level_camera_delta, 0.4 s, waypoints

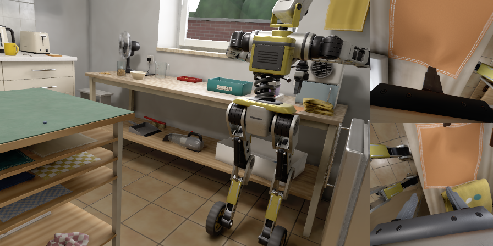R 683 224 1623, -1 100 0, 53 0 85, 70. L 590 305 1774, 0 100 0, -54 0 -84, 0. Base. Camera 1121, 2 28 96, 100 -8 0

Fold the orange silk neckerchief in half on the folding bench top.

R500500500 L510501498500500500540 B500500500
